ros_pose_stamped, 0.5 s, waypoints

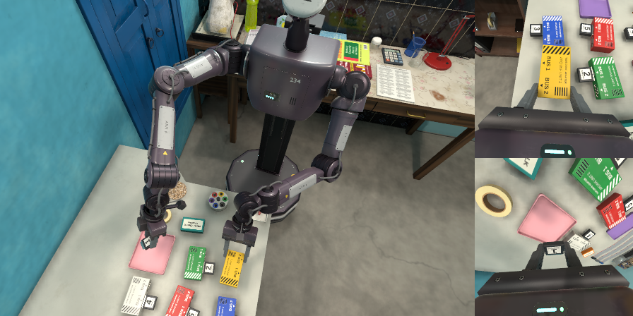R 727 -270 118, 41 -11 -91, 60 78 17, 39. L 669 13 60, 58 6 -81, 8 -100 -2, 60. Camera 875 63 1004, -52 -16 -84, -33 94 3
right_pose: {position: {x: 0.7265, y: -0.2705, z: 0.1178}, orientation: {x: 0.331, y: 0.918, z: 0.016, w: 0.216}}
right_gripper: {position: 0.0387}
left_pose: {position: {x: 0.6686, y: 0.0128, z: 0.0598}, orientation: {x: -0.951, y: -0.033, z: -0.307, w: 0.021}}
left_gripper: {position: 0.0602}

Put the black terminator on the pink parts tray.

right_pose: {position: {x: 0.7397, y: -0.2814, z: 0.0794}, orientation: {x: 0.086, y: 0.964, z: -0.009, w: 0.253}}
right_gripper: {position: 0.0290}
left_pose: {position: {x: 0.6713, y: 0.0169, z: 0.0186}, orientation: {x: -0.951, y: -0.048, z: -0.306, w: 0.020}}
left_gripper: {position: 0.0502}
